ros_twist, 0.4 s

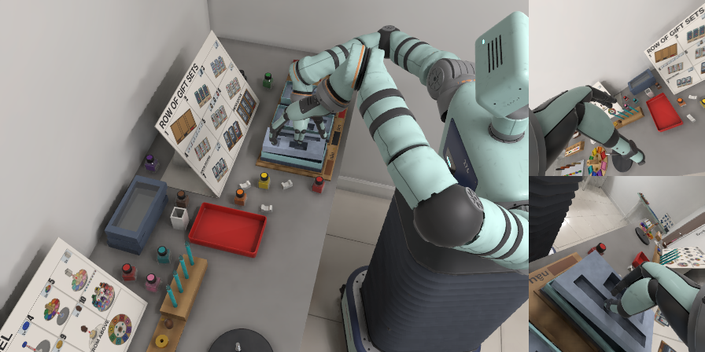R 422 -300 79, 1 0 -100, 23 97 0, 2, tips 13 29 104, 14 48 104, 6 38 53. L 471 6 435, 0 0 -100, -100 0 0, 81, tips 13 10 103, 18 -89 104, 3 -90 105. Base. Camera 566 646 1142, -2 -61 -79, -100 4 0

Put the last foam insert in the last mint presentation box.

right_twist: {linear: {x: -0.003, y: 0.001, z: 0.001}, angular: {x: -0.06, y: 0.04, z: -0.03}}
right_gripper: {position: 0.000}
right_thumb: {thumb_x: 0.000, thumb_y: 0.000, thumb_z: 0.000}
right_index: {index_x: 0.000, index_y: 0.000, index_z: 0.000}
right_middle: {middle_x: 0.000, middle_y: 0.000, middle_z: 0.000}
left_twist: {linear: {x: 0.000, y: 0.000, z: 0.000}, angular: {x: 0.00, y: 0.00, z: 0.00}}
left_gripper: {position: 0.081}
left_thumb: {thumb_x: 0.000, thumb_y: 0.000, thumb_z: 0.000}
left_index: {index_x: 0.000, index_y: 0.000, index_z: 0.000}
left_middle: {middle_x: 0.000, middle_y: 0.000, middle_z: 0.000}
cmd_vel: {linear: {x: 0.000, y: 0.000}, angular: {z: 0.000}}
